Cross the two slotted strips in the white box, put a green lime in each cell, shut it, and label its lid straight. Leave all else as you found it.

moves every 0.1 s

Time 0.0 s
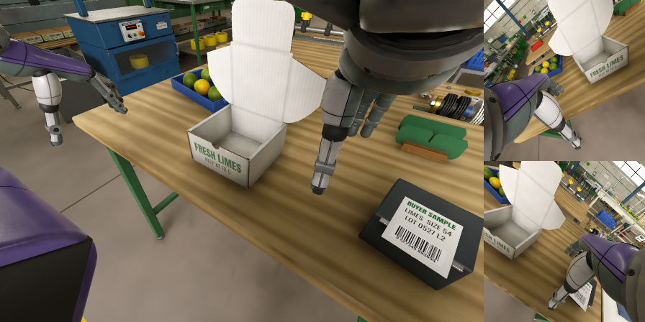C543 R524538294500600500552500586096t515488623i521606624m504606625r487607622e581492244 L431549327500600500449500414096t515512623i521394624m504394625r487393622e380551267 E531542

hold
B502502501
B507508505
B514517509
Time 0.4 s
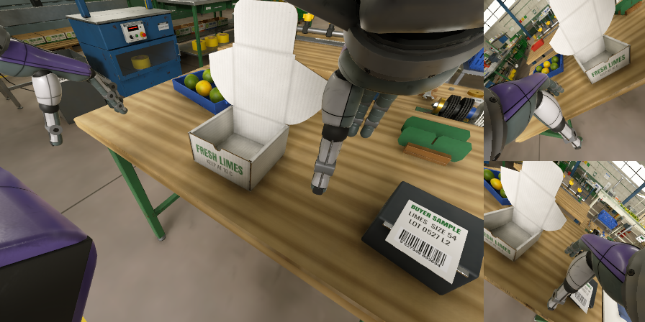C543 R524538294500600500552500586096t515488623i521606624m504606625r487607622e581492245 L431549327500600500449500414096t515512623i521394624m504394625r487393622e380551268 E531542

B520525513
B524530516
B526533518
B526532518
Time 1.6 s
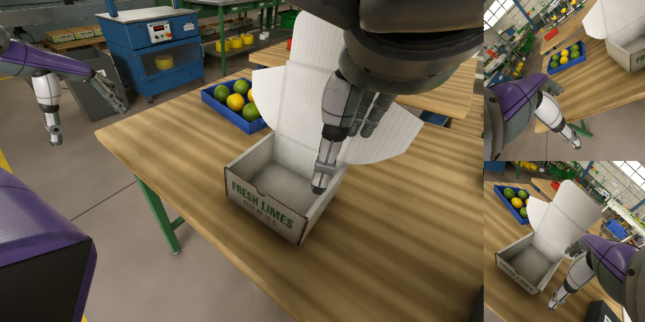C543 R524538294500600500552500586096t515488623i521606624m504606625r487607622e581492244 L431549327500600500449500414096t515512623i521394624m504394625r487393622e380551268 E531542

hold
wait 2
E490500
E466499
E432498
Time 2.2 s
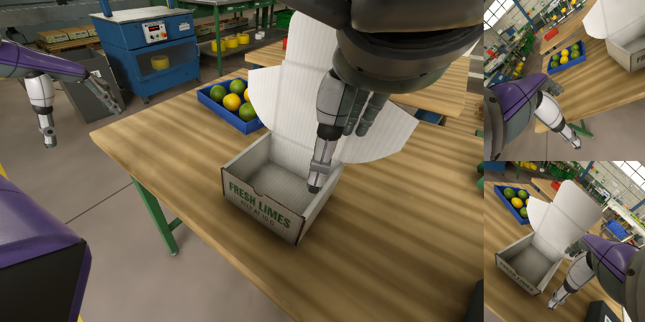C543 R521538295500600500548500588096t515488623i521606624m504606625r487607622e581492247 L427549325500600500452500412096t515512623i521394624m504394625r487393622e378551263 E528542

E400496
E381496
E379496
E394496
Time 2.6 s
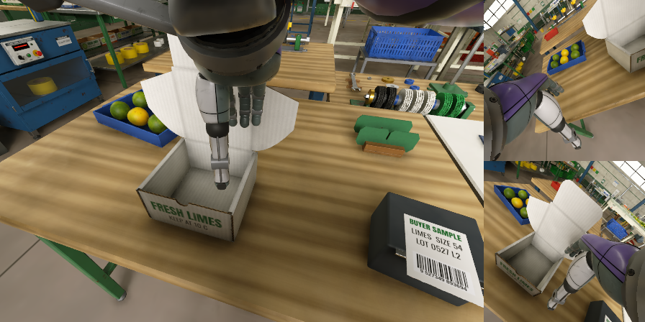C542 R489539299500600500506500600096t515488623i521606624m504606625r487607622e563493281 L391550285500600500495500400096t515512623i521394624m504394625r487393622e374551208 E503542

E426497
hold
hold
hold
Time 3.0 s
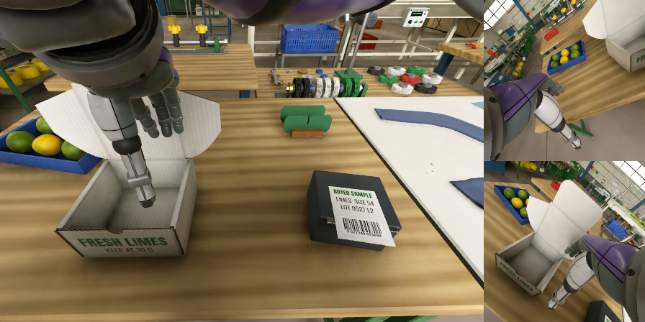C542 R471539294500600500481500598096t515488623i521606624m504606625r487607622e547493296 L380550256500600500520500402096t515512623i521394624m504394625r487393622e382551178 E488541

hold
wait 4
L501500501
L501501503500501499500
L502501506501502499500e499502504
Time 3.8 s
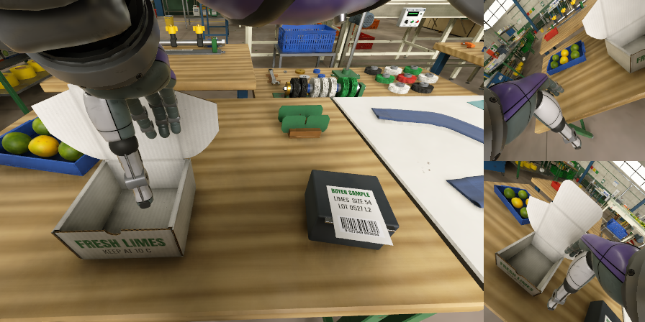C542 R471539294500600500480500598096t515488623i521606624m504606625r487607622e547493296 L380550256500600500520500402096t515512623i521394624m504394625r487393622e382551177 E488541

L504501508501503498500e498504508
L505501510501503498500e497504510
L505502512501504498500e496503512
L506501514502505498500e497503511
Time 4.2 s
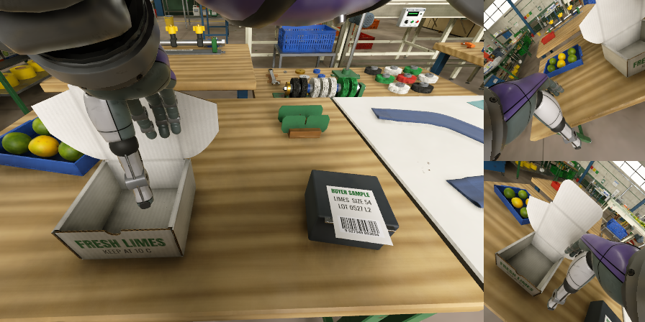C542 R471539294500600500480500598096t515488623i521606624m504606625r487607622e547493296 L382551260503600501516501401096t515512623i521394624m504394625r487393622e381553181 E488541

L508501516502506497500e496502515
L509500518502506497500e496502516
L510500520502506497500e495502518
L511498520502506498500e495500518
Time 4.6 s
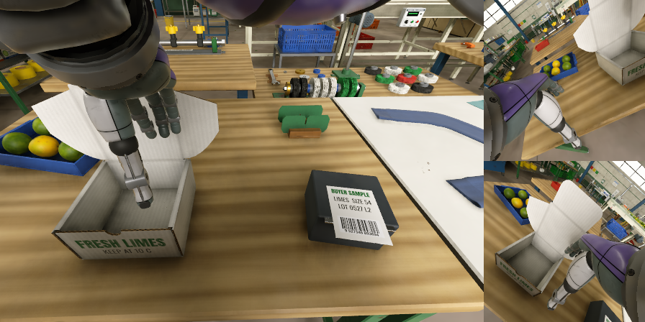C542 R471539294500600500480500598096t515488623i521606624m504606625r487607622e547493296 L386551268507600504506503400096t515512623i521394624m504394625r487393622e379553188 E488541

L511498520501507498500e495499519
L511497520501507499500e495497520
L512497521501507499500e495496519
L512496521501507499500e495493519
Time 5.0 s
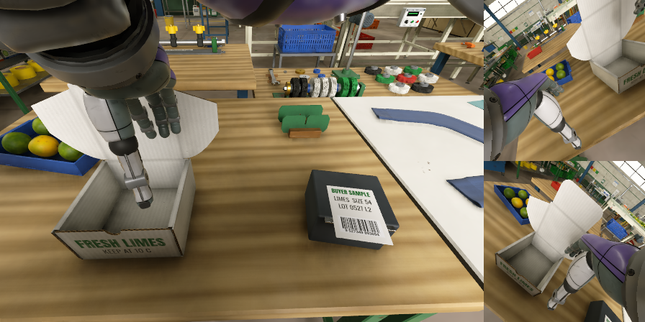C542 R471539294500600500480500598096t515488623i521606624m504606625r487607622e547493296 L391550277510599504496504400096t515512623i521394624m504394625r487393622e377551196 E488541

L511494520501507500500e496493520
L510494519501506501500e496492518
L509494518501505501500e497490518
L508494517500505501500e497488516
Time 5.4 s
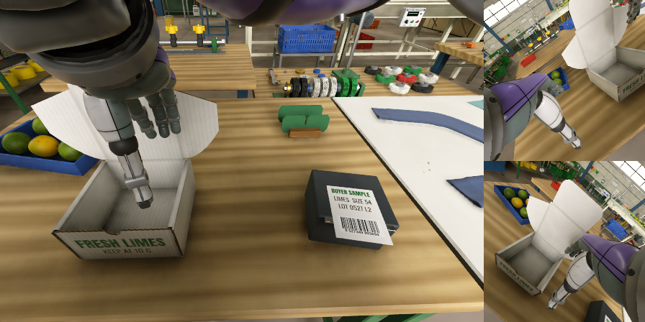C542 R471539294500600500480500598096t515488623i521606624m504606625r487607622e547493296 L395547285509600503487504401096t515512623i521394624m504394625r487393622e375547204 E488541

L506493515500504502500e497487514
L504494514500503503500
L502494512500503503500e497485507
L500493511499502502500e498483508
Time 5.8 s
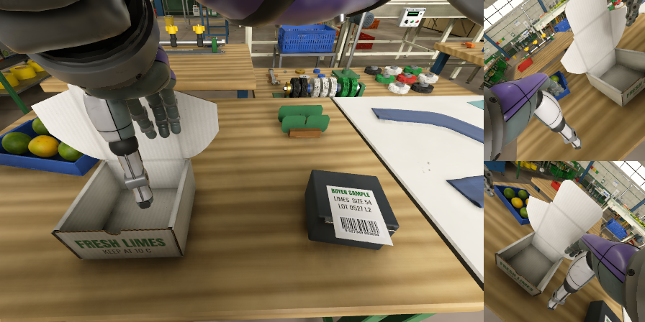C542 R471539294500600500480500598096t515488623i521606624m504606625r487607622e547493296 L397544291505600502481503402096t515512623i521394624m504394625r487393622e374541208 E488541

L497494509499500502500e498483504
L495494508500500503500e498484500
L493496506500499502500e499486500
L491495504500498502500e499486497
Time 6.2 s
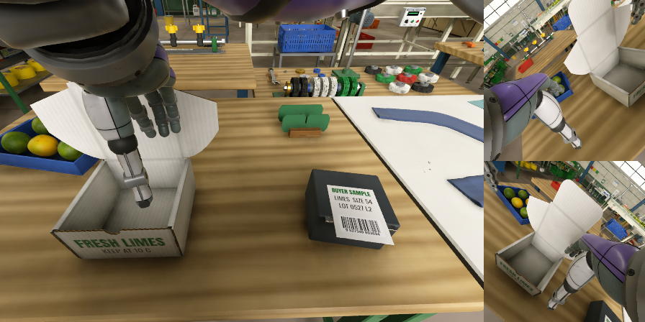C542 R471539294500600500480500598096t515488623i521606624m504606625r487607622e547493296 L395542294502600501481501402096t515512623i521394624m504394625r487393622e373534210 E488541

L490496503499498502500e499485497
L489497502499498502500e499488496
L488497501500497501500e499490494
L488498500500497501500e499493494
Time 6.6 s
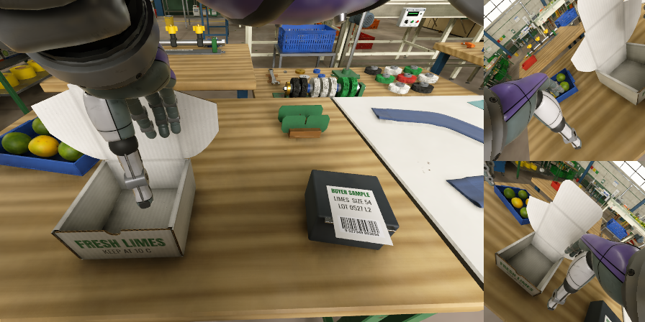C542 R471539294500600500480500598096t515488623i521606624m504606625r487607622e547493296 L390541295500600500485500401096t515512623i521394624m504394625r487393622e373529208 E488541

L488498499500497501500e499494495
L488498499500496500500e500494494
Re500498499 L489499498500497500500e500495494
L489500498500497500500e500497496
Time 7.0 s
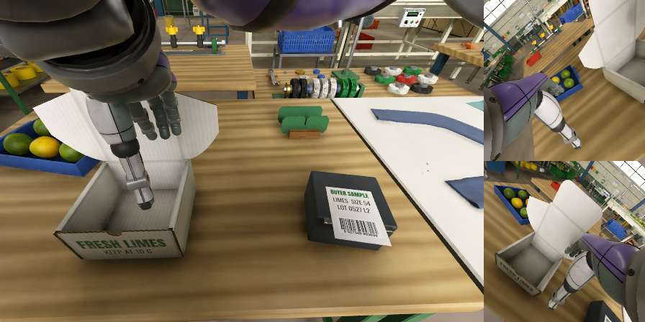C542 R471540294500600500480500598096t515488623i521606624m504606625r487607622e547493296 L385541295499600500490500401096t515512623i521394624m504394625r487393622e373528206 E488541

Re500500499 L490500498500497500500e500497495
L492500498
L493499498500498500500
L494500499
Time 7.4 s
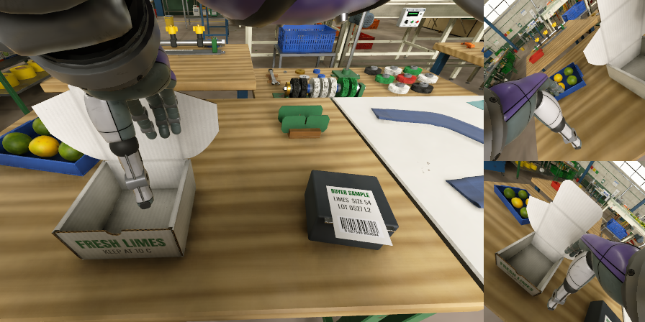C542 R471539294500600500480500598096t515488623i521606624m504606625r487607622e547492296 L382540294500600500493500400096t515512623i521394624m504394625r487393622e373526205 E488541

L496500500500499500500
L498500500
L499500499
hold
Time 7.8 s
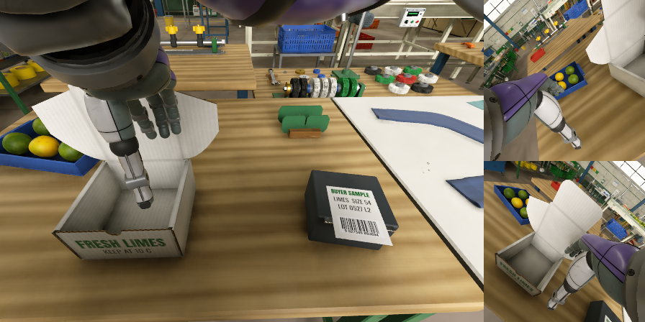C542 R471539294500600500480500598096t515488623i521606624m504606625r487607622e547492296 L380540293500600500494500400096t515512623i521394624m504394625r487393622e373526204 E488541

L500500500
hold
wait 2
R499502498498500501500
R498504495495501502500
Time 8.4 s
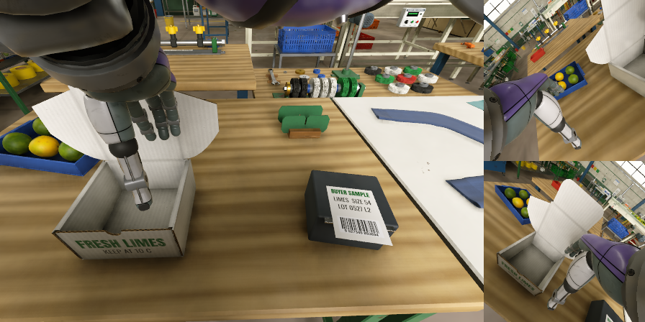C542 R470540293499600498480502598096t515488623i521606624m504606625r487607622e547493296 L380540294500600500494500400096t515512623i521394624m504394625r487393622e373526204 E488541

R498506491491502504500e503504502
R497508487487504505500e504504502
R495510482483505507500e505508504
R493511478479506509500e506511505
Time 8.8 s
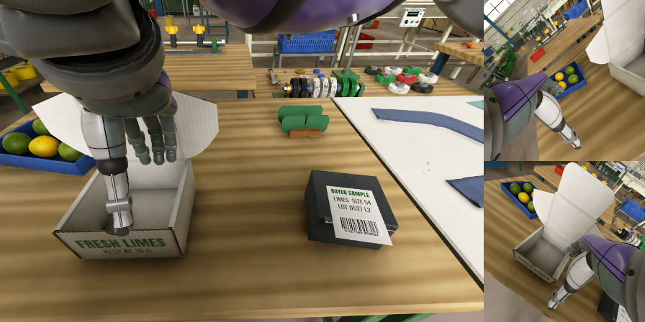C542 R468544286490597478485521597096t515488623i521606624m504606625r487607622e548495297 L380540293500600500494500400096t515512623i521394624m504394625r487393622e373526204 E488541

R493509474475508509500e507511505
R492506470472510510500e508514506
R490502467467513510500e510517507
R489497465463516510500e510517506
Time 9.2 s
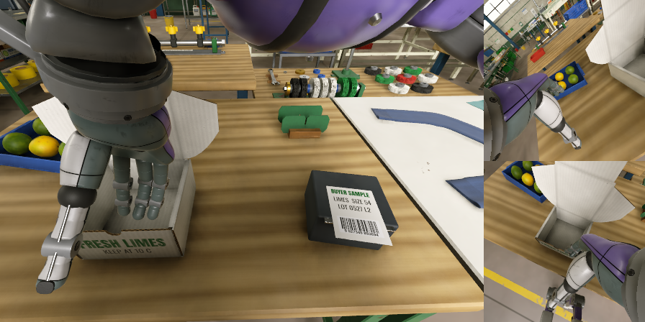C542 R463545272470576443494558581096t515488623i521606624m504606625r487607622e551501299 L380540293500600500494500400096t515512623i521394624m504394625r487393622e373526204 E488541

R488489465459519510500e511520506
R487481467454521509500e514522506
R486472472450523506500e514524506
R486464481447525504500e514526505
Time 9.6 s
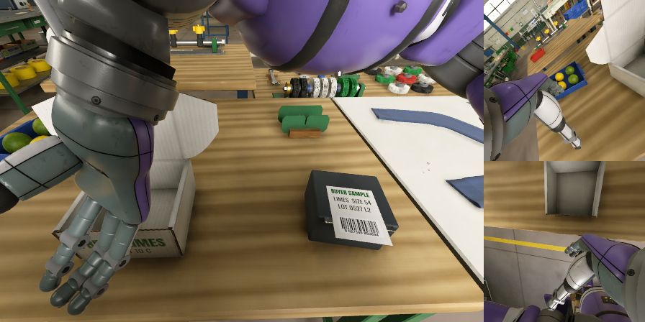C542 R457536259444531423503593536096t515488623i521606624m504606625r487607622e556509302 L380540294500600500494500400096t515512623i521394624m504394625r487393622e373526204 E488541

R486459491444526501500e514526504
R486454504440527498500e516528503
R487453518436528495500e515527501
R490455533433527493500e518526499
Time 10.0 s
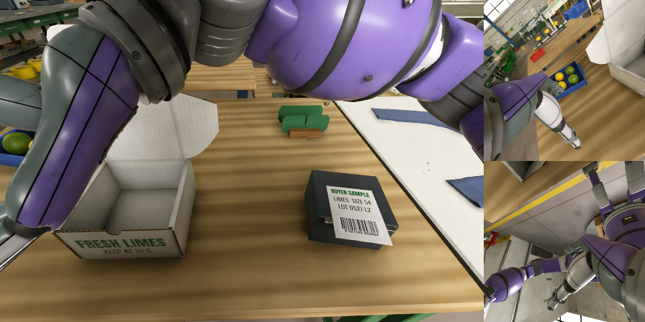C542 R450512263414470458501581441096t515488623i521606624m504606625r487607622e562520303 L380540294500600500494500400096t515512623i521394624m504394625r487393622e373527204 E488541

R494461546433526491500e519522497
R498469557433525490500e520519496
R503477562435525489500e525508493
R509484565437525489500e526500491
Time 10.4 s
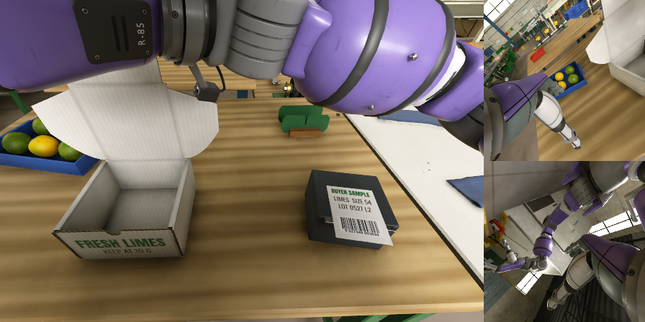C542 R449500289406476524475500403096t515488623i521606624m504606625r487607622e571526301 L380540294500600500494500400096t515512623i521394624m504394625r487393622e373527204 E488541

R517491565440526489500e529491488
R526500566442528491500 L500501500500499500500
R537504565446531493500
R549506560453533495500e535488479
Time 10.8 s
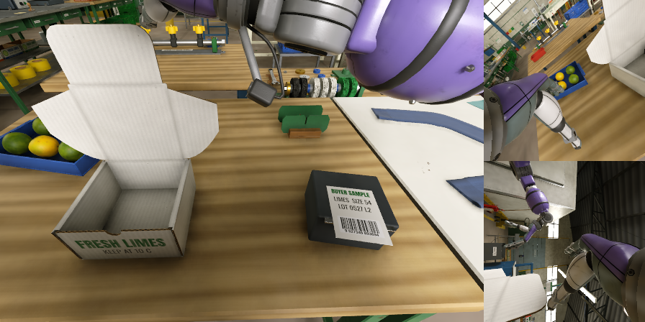C542 R463502318425524562439440449096t515488623i521606624m504606625r487607622e584521295 L380540294500600500495500400096t515512623i521394624m504394625r487393622e373526204 E488541

R558508553460534496500e533491478
R566511545464534496500e532494476 Le500498499
R571513533467532496500e531496474
R572517521469530496500
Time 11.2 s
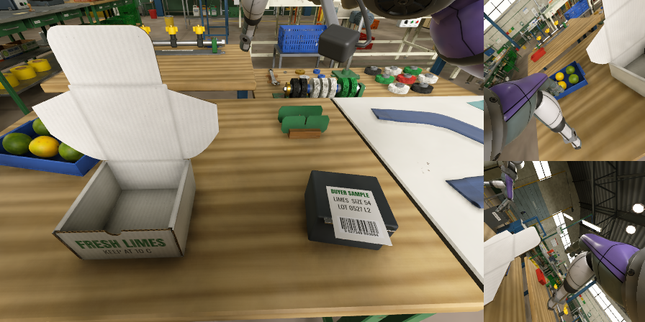C542 R492509335459563566427434518096t515488623i521606624m504606625r487607622e597518285 L380540293500600500495500400096t515512623i521394624m504394625r487393622e373526204 E488541

R571519509470528496500
R569520498471527496500
R566522488472525495500
R563521480473522495500
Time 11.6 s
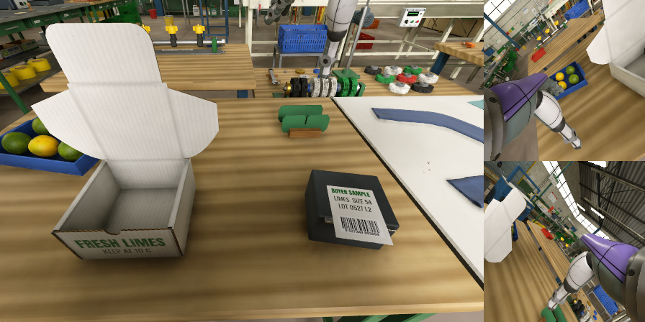C542 R522519332485588544441456567096t515488623i521606624m504606625r487607622e608518273 L380540293500600500495500400096t515512623i521394624m504394625r487393622e373526204 E488541

R558520474475520495500
R551518470477517495500
R546516467479515496500
R542513465480514496500
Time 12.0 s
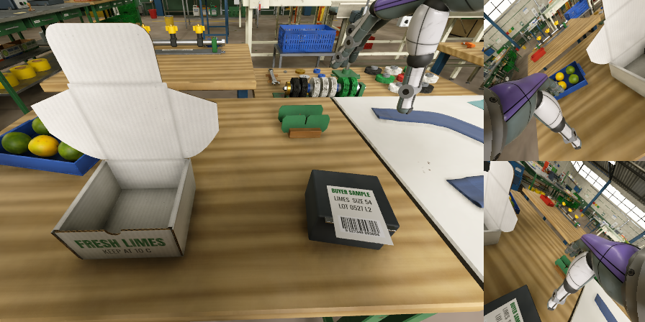C542 R543527318496599515459485590096t515488623i521606624m504606625r487607622e615519263 L380540293500600500495500400096t515512623i521394624m504394625r487393622e373526204 E488541

R536509465483512496500
R530505466486510496500
R525500467490509497500
R520495469495508499500
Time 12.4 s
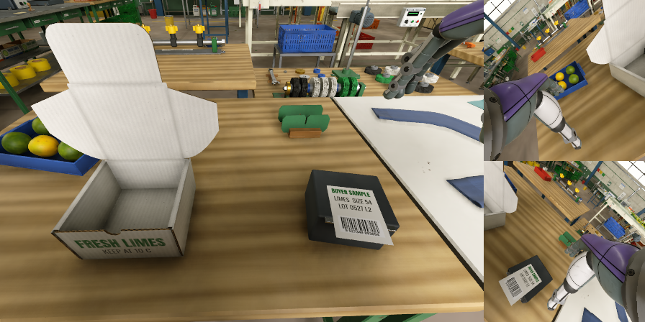C542 R555529304501600498471502596096t515488623i521606624m504606625r487607622e618521255 L380540293500600500495500400096t515512623i521394624m504394625r487393622e373526204 E488541

R514491474499507500500
R507490481502505500500
R503492488503503500500
R501495494502502500500
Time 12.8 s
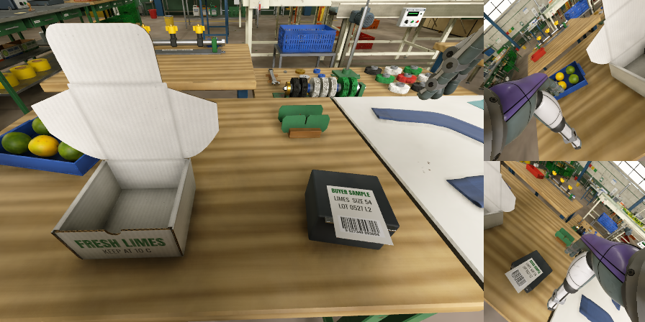C542 R559525295500600499479501598096t515488623i521606624m504606625r487607622e620522251 L380540293500600500495500400096t515512623i521394624m504394625r487393622e373526204 E488541

R501498497501501500500
hold
hold
R498504513t500501501i500499501m500498500r500498500
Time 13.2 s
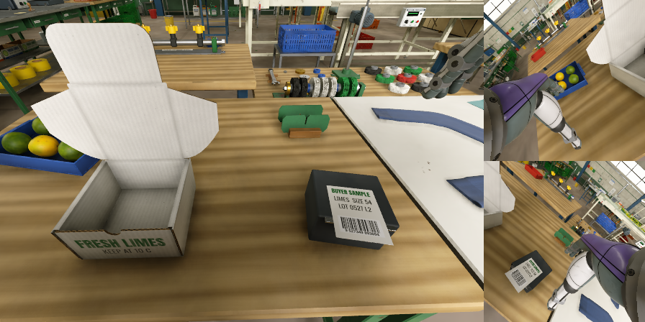C542 R559525295500600500480500598096t515488623i521606624m504606625r487607622e620522250 L380540293500600500495500400096t515512623i521394624m504394625r487393622e373526204 E488541

R495509528500501498500t500507501i500493501m500493500r500493500
R492515545500501497500t500511501i500488501m500488500r500488500
R490519556501502496500t500515501i500486501m500488500r500488500
R490522563502502496500t500513500i500488500m500488500r500488500
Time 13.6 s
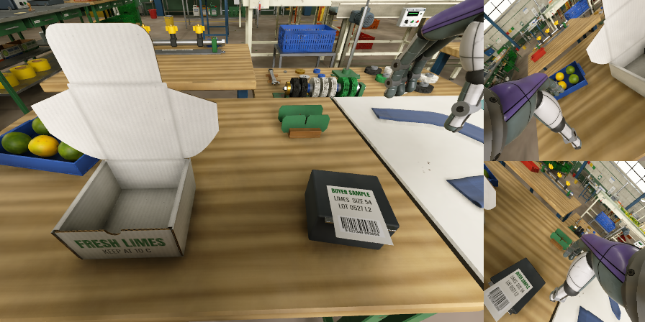C542 R556532315505600500482501598076t515501624i521591626m504594625r488594622e617521259 L380540293500600500495500400096t515512623i521394624m504394625r487393622e373526204 E488541

R489523565502502496500t500512500i500489500m500488500r500488500
R489523567502502495500t500513500i500489500m500488500r500488500
R489523567502502495500t500513500i500489500m500488500r500488500e475501536
R489522566502502495500t500511500i500488500m500488500r500488500e473500534
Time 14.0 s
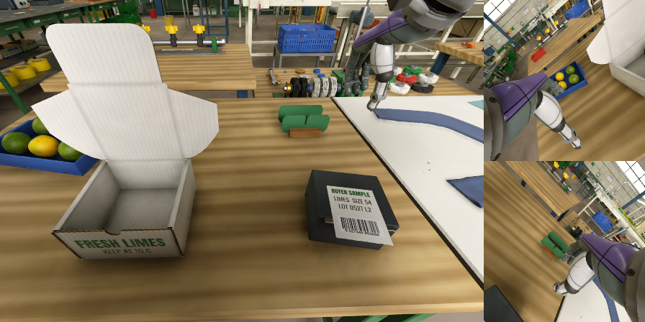C542 R552540339511599500484501599050t515515624i521579626m504581625r488581622e607522275 L380540294500600500495500400096t515512623i521394624m504394625r487393622e373526204 E488541

R489522565502502495500t500509500i500488500m500488500r500488500e469501534
R489524566502502496500t500509500i500494500m500490500r500493500e465502534
R489526565502502496500t500502500i500494500m500495500r500495500
R491531555502501496500t500503500i500497500m500497500r500497500
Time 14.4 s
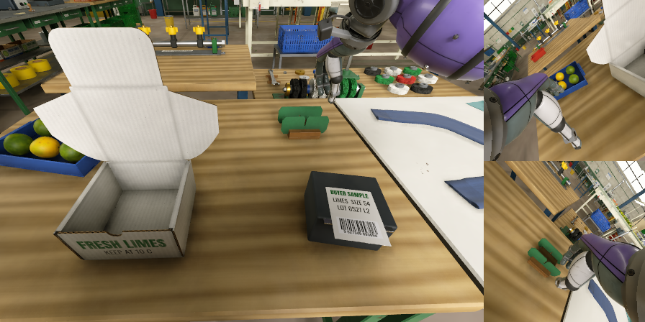C542 R547553370518598501488502599028t515524624i521568626m504568625r488569622e593523289 L380541294500600500495500400096t515512623i521394624m504394625r487393622e373527204 E488541

R493537544502501496500t500502499i500497499
R496536527t501509498i500494498m500497499
R498532513t500501500i500499500m500499500
R500519504t500505499i500497499m500498499
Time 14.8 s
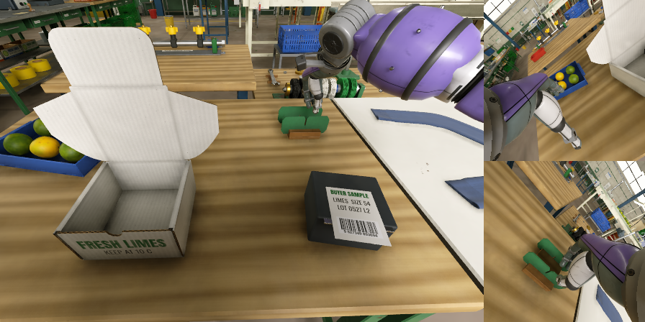C542 R546566379520598501488501599019t516530623i521563624m504566625r488567622e584529295 L380541294500600500495500400096t515512623i521394624m504394625r487393622e373527204 E488541

R500507501t499497501i500503501m500501500
hold
hold
R501509500501500500500t500501500i500498500m500498500r500497500
R501518499t500505500i500495500m500496500r500495500
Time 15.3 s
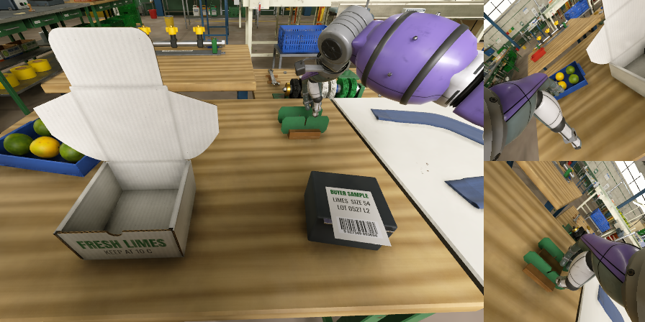C542 R546569380520598503488500599023t515527624i521566625m504566625r488567622e585531295 L380541294500600500495500400096t515512623i521394624m504394625r487393622e373527204 E488541

R501521499r500495500e503506499
R500519500t500504500i500495500m500496500r500495500e502505499
R500512500t500504500i500495500m500496500r500495500e501503500
Ri500495500m500496500r500495500
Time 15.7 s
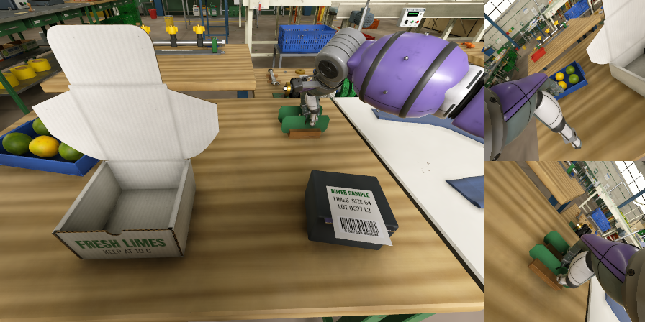C542 R546576379520598503488500599012t515533624i521559625m504561625r488560622e586532294 L380540294500600500495500400096t515512623i521394624m504394625r487393622e373526204 E488541

Rt500504500i500495500m500496500r500495500
Rt500504500i500495500m500496500r500495500
Rt500504500i500495500m500496500r500495500
R500498500t500504500i500496500m500496500r500495500
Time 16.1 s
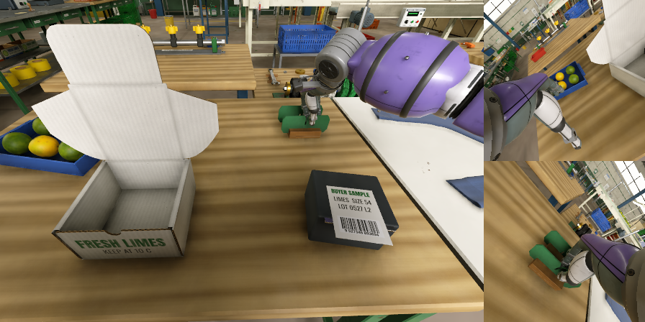C542 R546576379520598503488500599003t515537624i521554626m504556625r488555622e586532294 L380540294500600500495500400096t515512623i521394624m504394625r487393622e373526204 E488541

R500491500t500499500i500499499m500496500
R500481500t500501500i500498499m500498500
R500472500t500502499i500497499m500501500r500496500
R500466498t500503499
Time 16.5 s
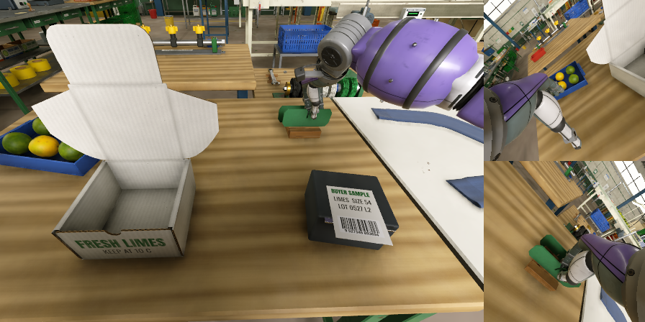C542 R546569379520598503488499599001t515537625i521553626m504553625r487550622e586530294 L380540294500600500495500400096t515512623i521394624m504394625r487393622e373526204 E488541

R495460488500497500500
R489458476500493499500r500499499
R483468460500488499500e517486488
R477482447500485500500
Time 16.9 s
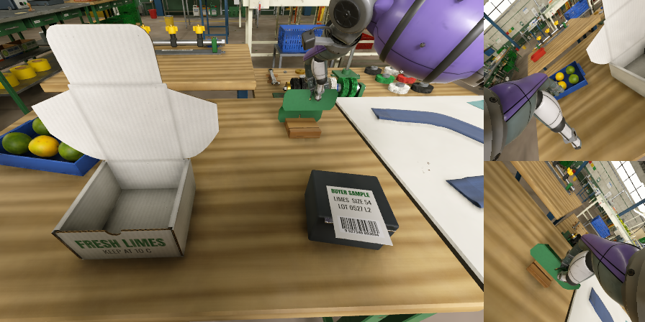C542 R542553370521598506479499598002t515536625i521553626m504554625r487548622e589524292 L380540294500600500495500400096t515512623i521394624m504394625r487393622e373526204 E488541

R475490441499483500500
R474491441499482500500
R473491441499482500500
R472491441499482500500e510494491
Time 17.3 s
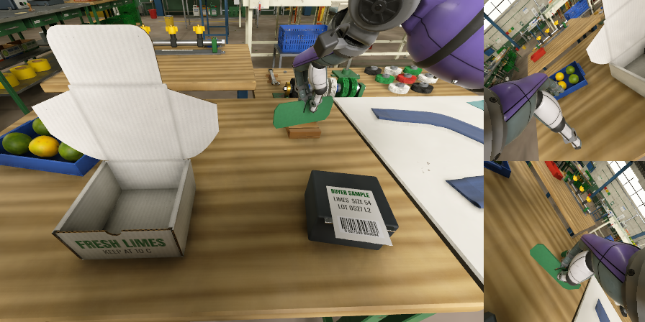C542 R532549348519598510458499591002t515537625i521553626m504554625r487548622e597523286 L380540294500600500495500400096t515512623i521394624m504394625r487393622e373526204 E488541

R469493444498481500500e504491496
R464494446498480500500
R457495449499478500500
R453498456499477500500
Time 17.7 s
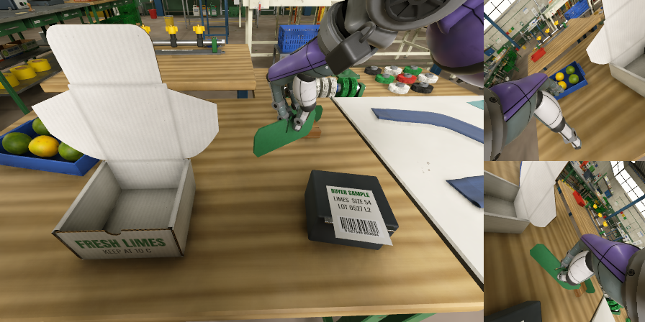C542 R518545325516598515434499575002t515537625i521553626m504554625r487548622e596520286 L380540294500600500495500400096t515512623i521394624m504394625r487393622e373526204 E488541

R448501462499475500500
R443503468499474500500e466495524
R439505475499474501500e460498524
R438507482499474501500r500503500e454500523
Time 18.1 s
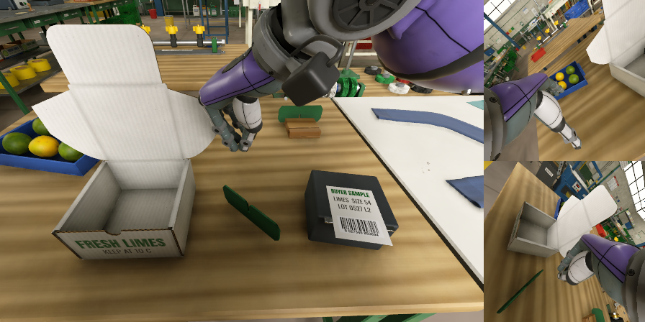C542 R496546310510598520412500547000t515538624i521551625m504554625r487548621e582518295 L380540294500600500495500400096t515512623i521394624m504394625r487393622e373526204 E488541

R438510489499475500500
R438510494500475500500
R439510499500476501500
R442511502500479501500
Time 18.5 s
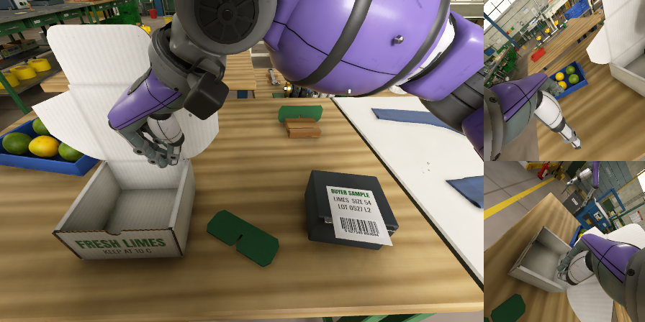C542 R466550306503598521400501508000t515539624i521551625m504554625r487551621e561521303 L380540294500600500495500400096t515512623i521394624m504394625r487393622e373526204 E488541

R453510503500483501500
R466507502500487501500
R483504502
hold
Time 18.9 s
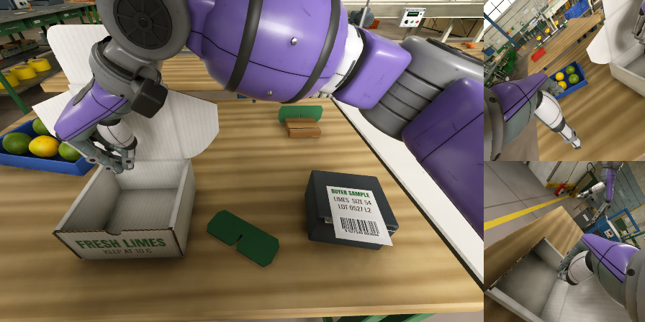C542 R452553307498598521401501489000t515539624i521551625m504554625r487551622e547524305 L380540294500600500495500400096t515512623i521394624m504394625r487393622e373526204 E488541

hold
hold
hold
Rt500495501i500507502m500498497r500499499
Rt499482503i500521504m501489485r502491492
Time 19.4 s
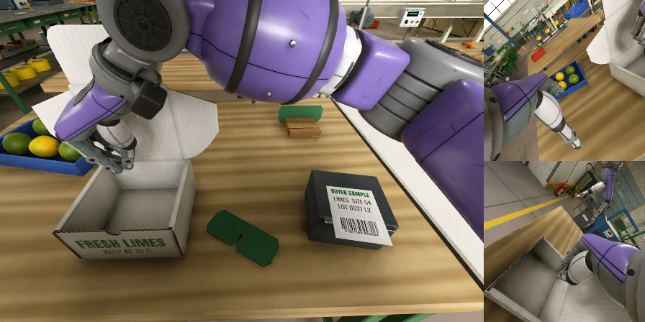C542 R451553307498598521401500489000t515539624i521551625m504554625r487551621e547525305 L380540294500600500495500400096t515512623i521394624m504394625r487393622e373526204 E488541

Rt499462502i497540502m502485466r503483472
Rt500458499i496540498m502492457r503488455
Rt501468497i496532495m501501466r501498458
Rt501482496i496519495r500504476
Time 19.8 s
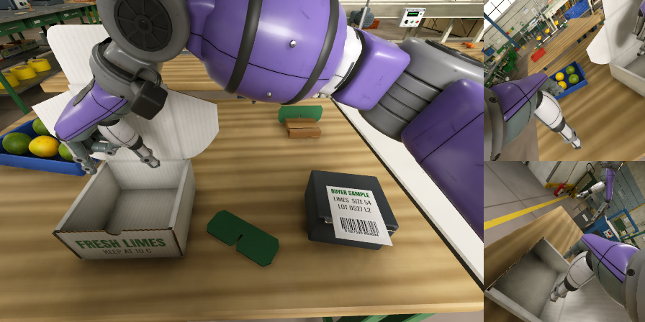C542 R451553307498598521401500489057t515496625i518594627m506542579r491536577e547525305 L380540294500600500495500400096t515512623i521394624m504394625r487393622e373526204 E488541

hold
Rr500502496
hold
R502500499500499500500t500507501i500497501
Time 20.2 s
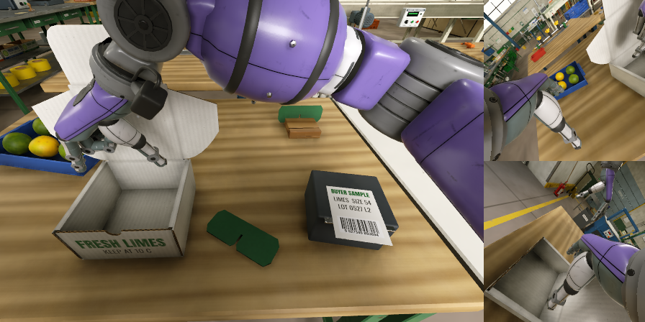C542 R451553307498598521401500489072t515488623i515606624m506544574r490539567e547525305 L380540294500600500495500400096t515512623i521394624m504394625r487393622e373526204 E488541

R511499497499494499500t500513502i500492502e510500500
R523499494498489499500t500516501i500489502e520502499
R539499491496483498500t500513500i500488500e530508498
R551499488494477497500t500510500i500489500e537513496
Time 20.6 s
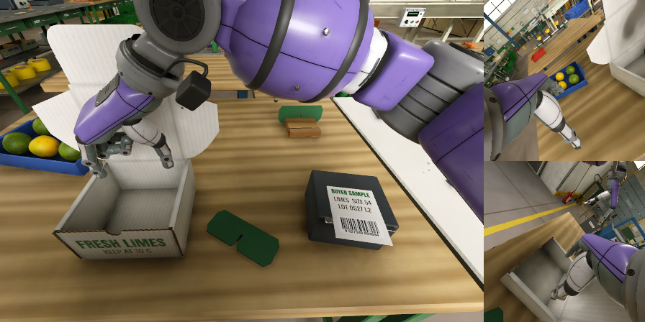C542 R460552304496598518403501475050t515504625i515594626m506544574r490540567e555526305 L380540294500600500495500400096t515512623i521394624m504394625r487393622e373526204 E488541

R557500486493473497500t500505500i500490500e539514493
R560498485493471497500t500504500i500498500r500500499
R561499484494472496500t500503500m500500499
R562503484493471495500t500499500i500501500m500499500
